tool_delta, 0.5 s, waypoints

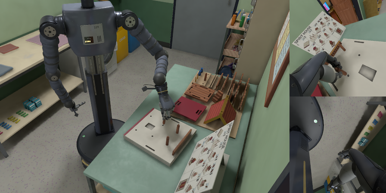R -541 1263 1451, 47 39 80, -70 71 7, 96, tips 15 -12 123, 21 106 124, 4 106 125, -13 107 122, -28 104 102. L 124 897 942, 3 100 -5, -39 6 92, 7, tips 15 -36 124, 24 -56 126, 6 -58 125, -10 -43 56, -22 -42 51. Base. Camera 1821, 1 62 78, 100 -1 0

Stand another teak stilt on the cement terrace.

R500500500 L501507509504500500493t501483494i498509496m500508496r500500500l500500500 B500500500
